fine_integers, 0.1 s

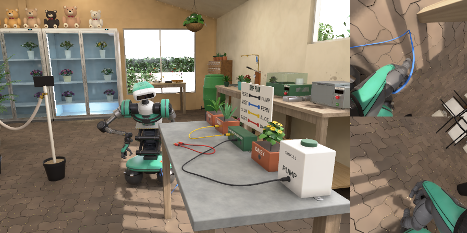R 417 -151 444, -15 34 -93, 47 -80 -37, 19, tips 17 23 107, 17 70 108, 6 43 75, -10 40 66, -21 39 60. L 443 139 323, 26 -96 -9, -10 -12 99, 0, tips 58 -99 79, 22 -55 81, 5 -55 86, -12 -52 87, -30 -53 78. Base. Camera 2640 440 1324, -98 -5 -21, -5 100 -2
41652,-15062,44381,-26679,-7196,753,1860,1651,2306,10666,1717,7002,10795,647,4331,7453,-983,3984,6602,-2148,3886,5987,44251,13942,32283,16655,1147,3029,0,5776,-9863,7852,2229,-5472,8117,500,-5468,8608,-1187,-5224,8685,-2954,-5292,7824,0,0,0

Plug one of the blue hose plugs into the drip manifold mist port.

41342,-15418,44824,-26865,-9246,521,1858,1693,2338,10665,1722,6982,10789,577,4404,7467,-985,3990,6659,-2128,3880,5986,45831,12366,34295,16644,896,2863,0,5756,-9887,7850,2228,-5465,8114,500,-5464,8599,-1188,-5211,8647,-2953,-5292,7833,-16,7,3
